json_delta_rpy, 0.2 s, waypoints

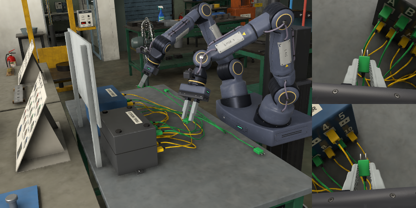R 554 -235 999, 42 -27 -87, -53 -85 1, 21. L 534 229 984, 43 25 -87, 49 -87 -1, 21. Camera 1033 1238 1456, -33 -88 -35, -93 37 -6

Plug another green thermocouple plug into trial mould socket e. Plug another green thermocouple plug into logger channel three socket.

{"right": {"position": {"x": 20.4, "y": 24.8, "z": -3.1}, "rotation": {"roll": 0.3, "pitch": -0.3, "yaw": 7.9}, "grip": 0.00}, "left": {"position": {"x": 21.2, "y": -49.3, "z": 3.7}, "rotation": {"roll": -0.6, "pitch": 0.1, "yaw": -8.9}, "grip": 0.00}}
